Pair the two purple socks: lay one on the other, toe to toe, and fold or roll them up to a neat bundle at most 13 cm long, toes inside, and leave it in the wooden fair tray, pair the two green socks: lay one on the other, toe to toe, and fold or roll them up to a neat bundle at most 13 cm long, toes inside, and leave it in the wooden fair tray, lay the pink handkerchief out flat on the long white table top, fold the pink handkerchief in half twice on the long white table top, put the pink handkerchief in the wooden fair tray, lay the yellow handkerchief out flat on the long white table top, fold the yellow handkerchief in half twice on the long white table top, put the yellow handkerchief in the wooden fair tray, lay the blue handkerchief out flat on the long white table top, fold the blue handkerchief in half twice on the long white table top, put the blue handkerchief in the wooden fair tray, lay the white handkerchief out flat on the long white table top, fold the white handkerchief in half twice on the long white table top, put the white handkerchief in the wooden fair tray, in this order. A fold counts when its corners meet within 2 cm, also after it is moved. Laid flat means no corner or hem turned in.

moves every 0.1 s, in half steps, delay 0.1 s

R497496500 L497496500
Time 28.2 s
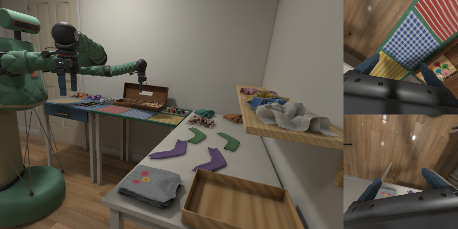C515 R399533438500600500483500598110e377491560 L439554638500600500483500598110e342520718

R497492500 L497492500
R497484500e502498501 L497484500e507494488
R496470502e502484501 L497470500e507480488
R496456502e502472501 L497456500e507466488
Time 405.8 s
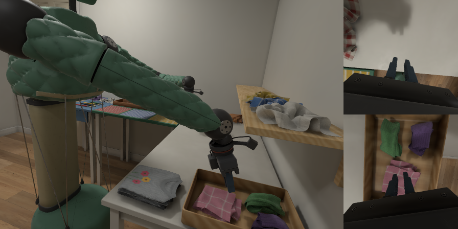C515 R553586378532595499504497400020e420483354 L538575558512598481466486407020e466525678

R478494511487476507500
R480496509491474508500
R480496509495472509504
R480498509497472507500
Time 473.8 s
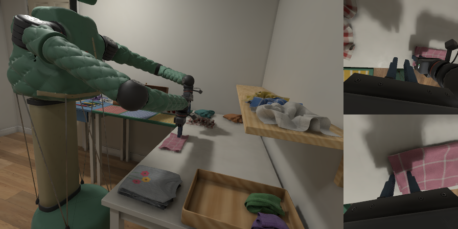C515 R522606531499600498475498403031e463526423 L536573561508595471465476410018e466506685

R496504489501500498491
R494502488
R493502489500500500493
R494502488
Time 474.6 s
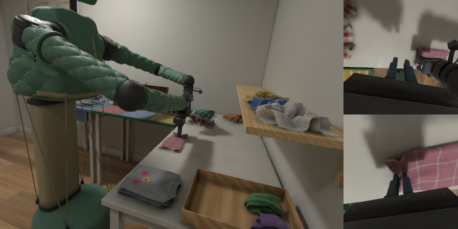C515 R521606528500600498475498403005e462526420 L536573561508595471465476410018e466506685

R497504495500500500495
hold
hold
R497502497
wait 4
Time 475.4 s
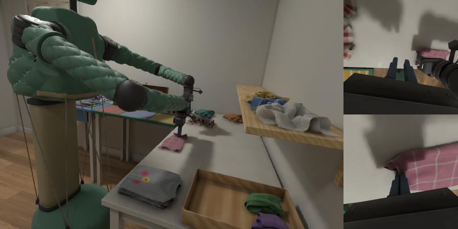C515 R521606528500600498475498403002e462526419 L536573561508595471465476410018e466506685

R495490493506502499500
R495478491508502499500
R494468485511502499500
R491462480513502497500
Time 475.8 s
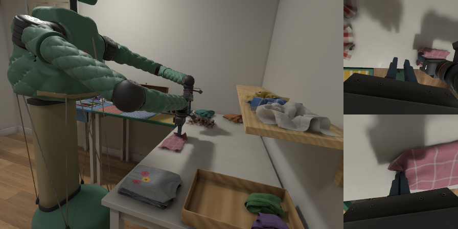C515 R521604527500600502475502403002e461526416 L536573561508595471465476410018e466506685

R490454471518502494500
R488450467523502493500
R484450459529502493500
R482458455529502493500 L497498497
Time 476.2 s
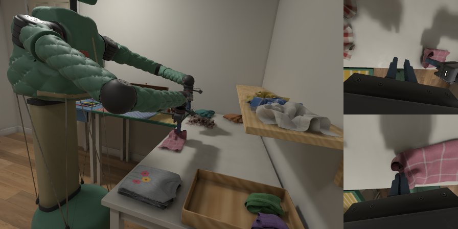C515 R518593520505598519473519406002e453526400 L536573561508595471465476410018e466505685

R484468453529502493500 L493500489496500502500
R485478457526502493500 L491502480492502504500e510506490
R487486462526502493500 L485506470489502504500
R486488463526500493500 L482506465489502504500
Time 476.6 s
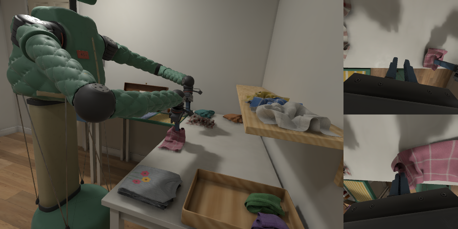C515 R516589512510593535474536411002e443528388 L535574559506594467465472411018e466506685

R486490460528502491500 L482506465489502504500
R485492462528502491500 L486502473490502502500
R484500459528502491500 L491500485493500502500
R484508456529502493500 L495498496497500500500
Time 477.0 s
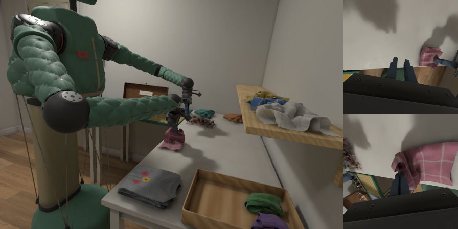C515 R513588502516583554476556421002e425535374 L532575552503592460465464414018e467508683

R482520452530502491500e423534461
R484528453532502490500
R484532456529502490500
R485534457528502491500 L498498496
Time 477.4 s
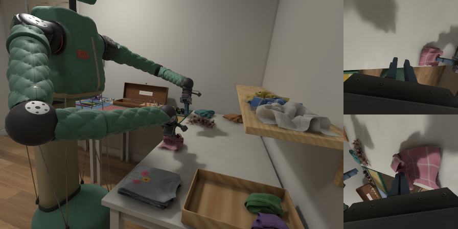C515 R510593494521570568478572434003e412540367 L532575552504592460464464414018e467508683

R486530463521502494500 L493498487493502502500
R486528466514502496500 L487500474489502504500
R488528470508502496500 L481504459486502504500
R492524475507502498500 L479504450487502503500
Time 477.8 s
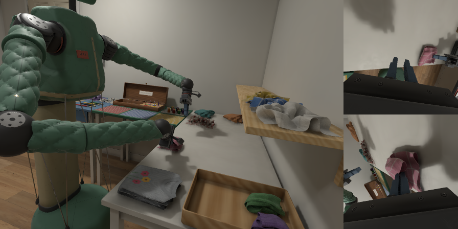C515 R508599486525559576481580444003e399547364 L530576549501589455464459416018e467509683

R493514484 L485502465493502502500
R495504493 L493498487
hold
hold
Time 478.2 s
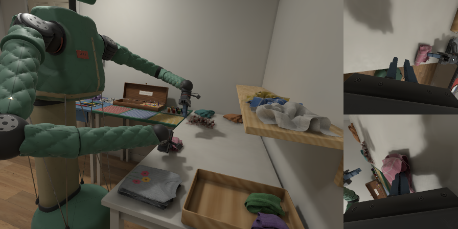C515 R507602484526557578481582446003e395549363 L528577543500587451464454419018e469512681

hold
R496482505498500499500
R494468508494498501500
R492462509493498502500
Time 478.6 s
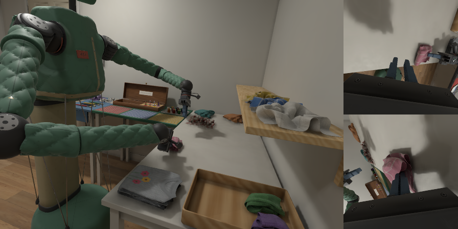C515 R507599485526559577481581444003e396547363 L528577543500587451464454419018e469512680

R494468508493500502500 L496498499498502499500
R494470508499500504500 L490500497493508497500
R492472507502500510500 L482502493485514493500
R493474505504500511500 L468506489482518491500
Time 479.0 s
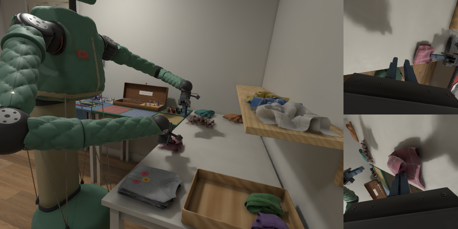C515 R506594486523561575478579443003e399544362 L526577542499584447459451423018e467512682

R495476503504498511500 L455512489482518491500
R495480503506500512500 L443516488480520489500
R496486502504500511500 L440518488482518491500
R496492502502500507500 L458512492489512494500
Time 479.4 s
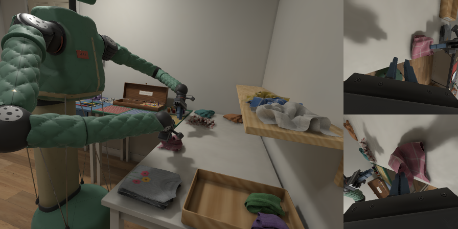C515 R505590487518561577471578445003e400543362 L516581540497577436445445437018e462513686

hold
R497498497 L497498497
hold
hold
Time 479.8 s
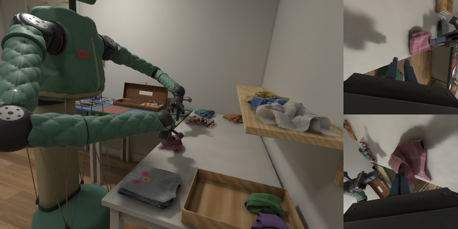C515 R505590487517561577471578445003e401543362 L514582540496576435444445439018e461513686

R497496500
R498504499501500498500
R504518495501502493500
R506528492502502488500
R505528494502502488500
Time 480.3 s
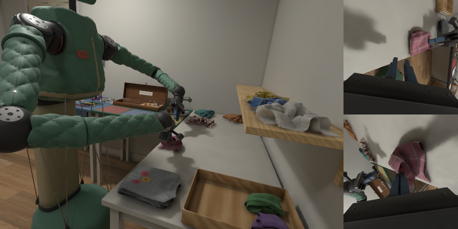C515 R506592487519560577473579445003e399545363 L514582540496576435444445439018e461513686

R503526493502502488500
R503526493500500490500
R502524491499500492500
R502518494499500492500
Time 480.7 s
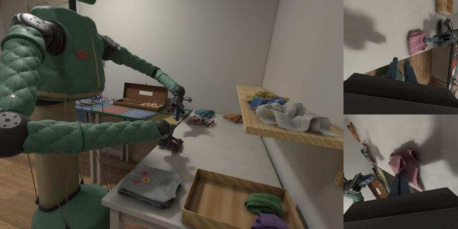C515 R507599485524558578478581446003e396548364 L514582540496576435444445439018e461513686

R498512496501500493510
R498504499501500496506
hold
hold
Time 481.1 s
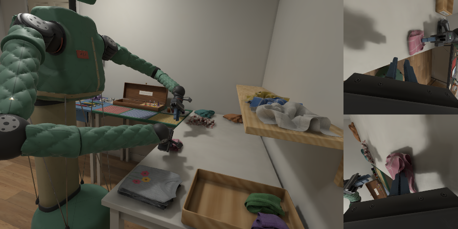C515 R507601485526557578482582446004e395550364 L514582540496576435444445439018e461513686

R498496499500500500507
hold
R496494499
hold
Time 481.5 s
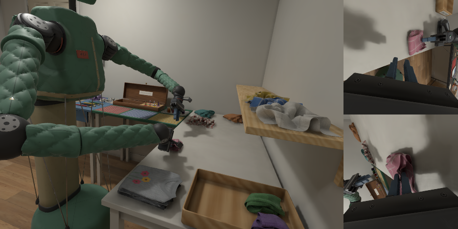C515 R507601485526557578482582446007e395550364 L514582540496576435444445439018e461513686

R498496499
hold
R498498499500500500506
R497496500
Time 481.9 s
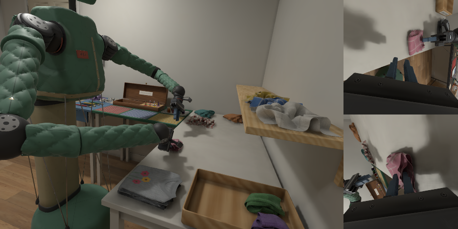C515 R507601485526557578482582446014e395550364 L514582540496576435444445439018e461513686

hold
hold
R497496495
R494496488e503496497
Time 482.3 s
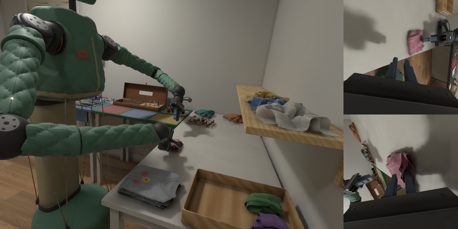C515 R507601485526557578482582446020e395549364 L514582540496576435444445439018e461513686

R491496480
R489496473
R487496472500500500503
R489496473
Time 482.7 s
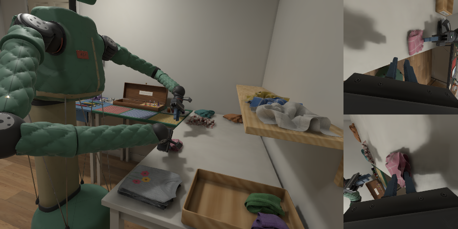C515 R506600480526557578482582446020e392547361 L514582540496576435444445439018e461513686

R490494477494500501495
R491490482480500502500
R492482488471500505495
R492474488468502505500
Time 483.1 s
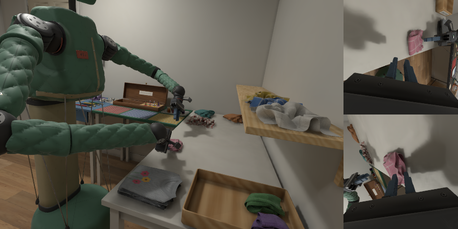C515 R504599476526564572481577439014e394541358 L514582540496576435444445439018e461513686

R492470488468502505496
R490468490466500504500
R491470495468500505500
R494474498471502505500
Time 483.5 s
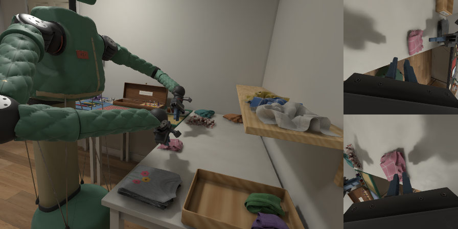C515 R503594474524578557478562425011e399535356 L514582540496576435444445439018e461513686

R495478503472502506500e553470514
R498480506472504506500
R501478511471504505497
R501480518471502505500
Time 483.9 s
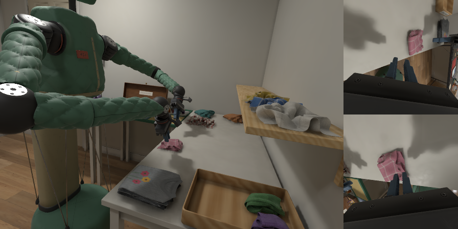C515 R502590475522590537474542413011e411527359 L514582540496576435444445439018e461513686

R502480522472502506500
R504482527472504506495
R506482531472504506500
R507482536472502506500
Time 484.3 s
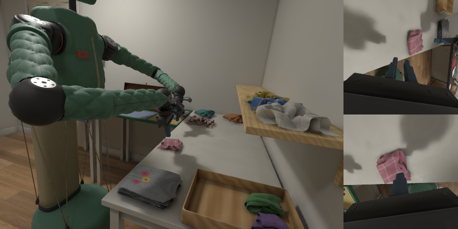C515 R504586480519597517470522407000e425523368 L514582540496576435444445439018e461513686

R507484529476502504500
R502492514
hold
hold
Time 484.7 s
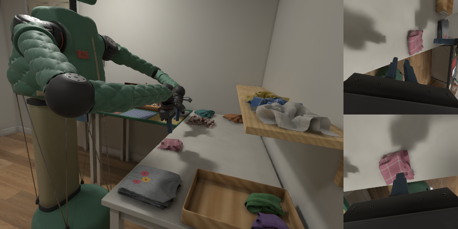C515 R505584485516599504469509405000e433521373 L514582540496576435444444439018e461513686

hold
R487502494511506496510 L505494484506496499497
R479506488522512495509 L511492470510492500492
R474510481526514493500e437526460 L511492460513490500500
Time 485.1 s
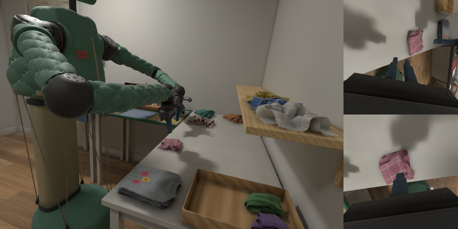C515 R503585484518598508466514407006e427524370 L515581538497577437445446436015e464515683

R475508483528514491500 L510492462513490500497
R476508486528514491504 L512494463513490500500
R477512487528514491508 L510494465513490500495
R482510491528514491500 L509494463514490498500e543518453
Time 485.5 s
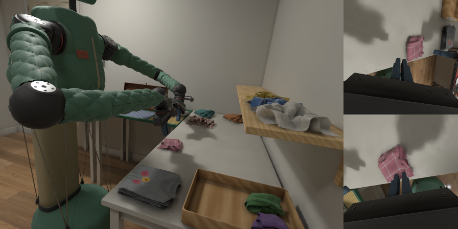C515 R499587481525594525459534415008e413530362 L518581530501583444450452428000e471519676

R482512493526514493507 L506498464514490498500
R484512495525514492500 L506498461512492502500
R485514493523514488500 L505498463509492502500
R486514492521514486500 L503498461509492502500
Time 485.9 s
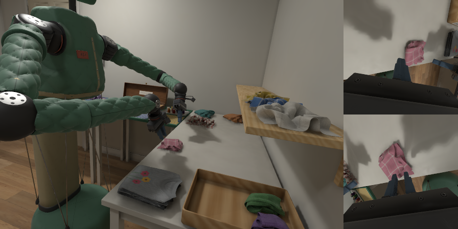C515 R496590480533586539453551428019e400536358 L520580522504588452455458421000e478522667

R485516493523516488503e445526489 L501500460509492502500
R488516496522516489500e449526493 L501498460509492502500
R491518495523514488500 L501500460509494502500
R491520495521514486500 L499502460510494503500
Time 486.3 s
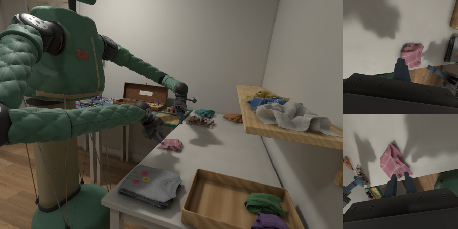C515 R494594478545576547451565442022e387542355 L521581514505590458460463416000e484526658

R491518495520514488500 L498502465509492502500
R493510499 L496498476504494501500
R497502500505504497503 L496498492502498501500
L499498502
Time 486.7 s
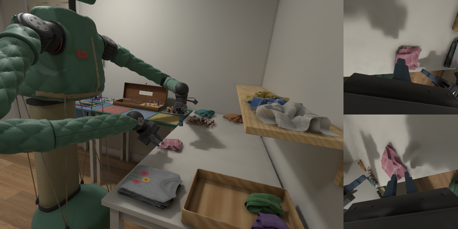C515 R493597478554567551452574454022e380547356 L521581508505592462465466413000e487528652

R497498503500500500500
hold
hold
hold
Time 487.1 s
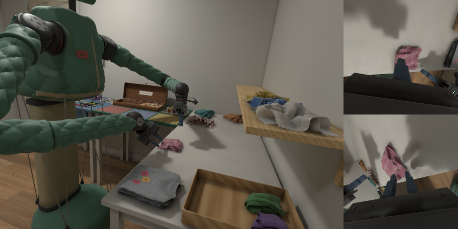C515 R493597478554567551451574454025e379548356 L521582508505592462465466413000e487528651

hold
hold
R499498502 L499498502
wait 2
L497496500
hold
R499496502499502502500
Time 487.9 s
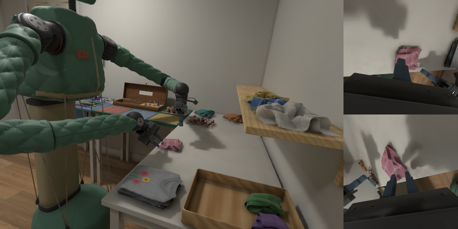C515 R493597478554567551451574454025e379548356 L521582508505592462465466413000e487528652

R501494506495510506500
R504490511492518514497
R506488512489522517500e543518527
R504490511488522518500e547514528
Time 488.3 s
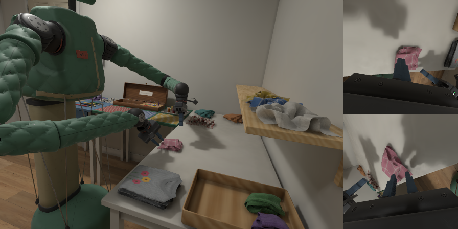C515 R494596479553572544443569456025e382550359 L521582508505593462465466413000e487528652

R503492513488522518500e549516532
R504492511489524517500e550516533
R505494509489524517500
R502496510488524518500
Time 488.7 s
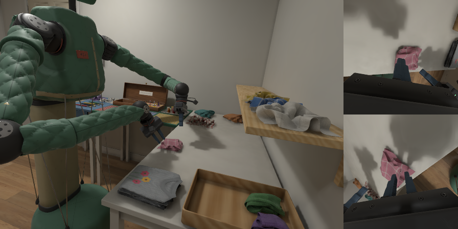C515 R495595482550582529428558462022e391553364 L521582509505592462465466413000e487528652

R502498507488522518500
R504498508488522518500
R504498508492522517500
R505500509495520516500
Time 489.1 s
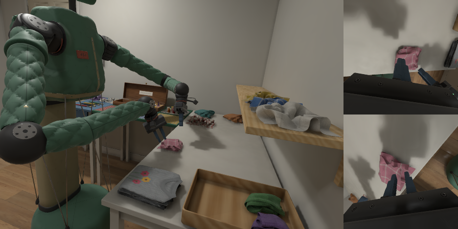C515 R496595483542590514415544470022e400556371 L521582509505592462465466413000e487528652

R504504508496518517500
R505504509496518517500
R507506508497520516500
R507506508497520516500e533504532
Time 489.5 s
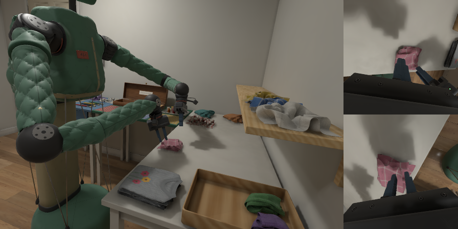C515 R498596486532595507407532482022e408559378 L521582509505592462465466413000e487528652

R503508503497518516500
R502508501496518515500
R500514500497512510500
R501514498
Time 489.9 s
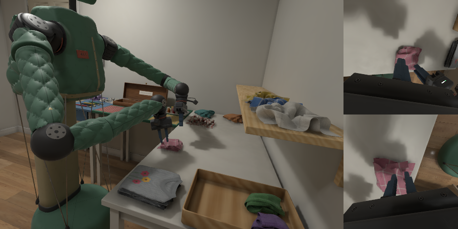C515 R499599487521598501402521494022e413560385 L521582509505592462465466413000e487528652

R501520496
R500520497
R498514499
hold
